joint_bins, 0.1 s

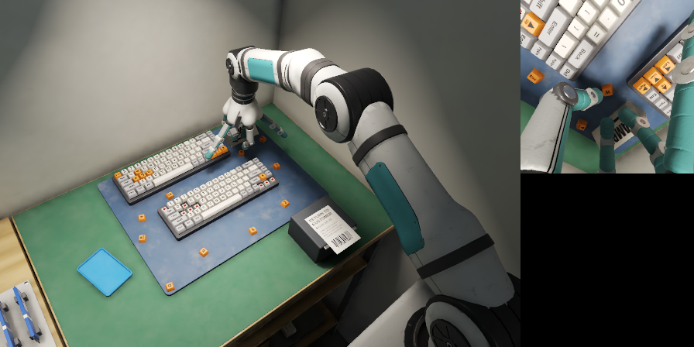R joints 12 66 53 0 61 3, 760 -146 69, 0 0 -100, 97 -26 0, 28, tips 0 -22 147, 111 -36 131, 13 19 147, -13 17 147, -113 -37 129. Torso joints 764. Base. Camera 107 382 895, 48 -45 -75, -63 -77 5

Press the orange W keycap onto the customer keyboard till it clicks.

128 128 128 128 128 128 42 128 128 128 128 128 128 128 128 128 128 128 128 128 128 128 128 128 128 128
